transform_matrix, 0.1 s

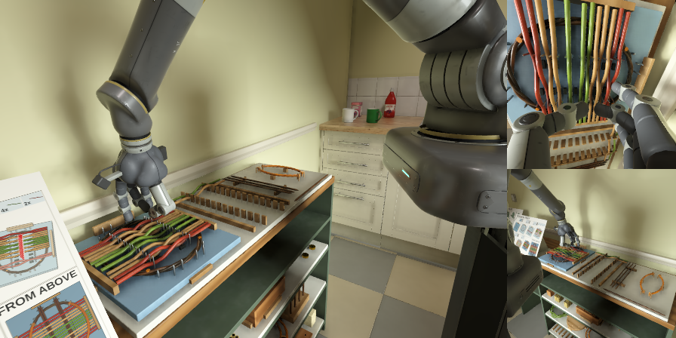R 681 -4 101, 14 -21 -97, 91 -36 21, 7, tips 0 -16 159, 30 45 188, 0 14 160, -30 46 187. Base. Camera 309 518 390, 20 -93 -31, -98 -20 -4
matrix: 0.390 0.910 0.138 0.681 0.909 -0.357 -0.214 -0.004 -0.146 0.209 -0.967 0.101; gripper: 0.007; thumb: 0.000 -0.016 0.159; index: 0.030 0.045 0.188; middle: 0.000 0.014 0.160; ring: -0.030 0.046 0.187
base: 0.000 0.000 0.000

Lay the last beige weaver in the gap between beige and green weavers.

matrix: 0.393 0.907 0.153 0.677 0.909 -0.358 -0.212 -0.023 -0.138 0.223 -0.965 0.103; thumb: 0.000 -0.016 0.158; index: 0.030 0.024 0.185; ring: -0.030 0.026 0.185
